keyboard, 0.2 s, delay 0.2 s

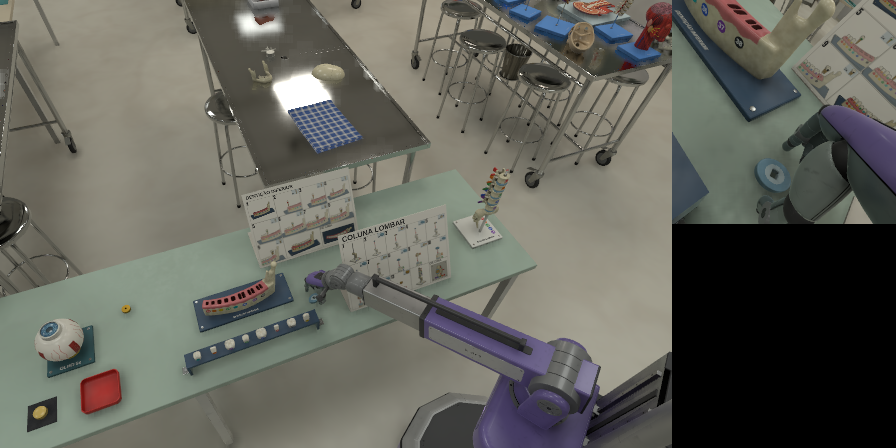R -40 1367 814, -4 100 -9, -71 4 71, 35, tips 15 11 122, 15 84 123, 6 36 87, -8 32 78, -18 32 70. Base. Camera 1390, 2 76 65, 100 -3 0

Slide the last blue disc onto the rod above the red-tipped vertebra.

> d1 w1 x1 thumb 0 1 0 index 0 -2 1
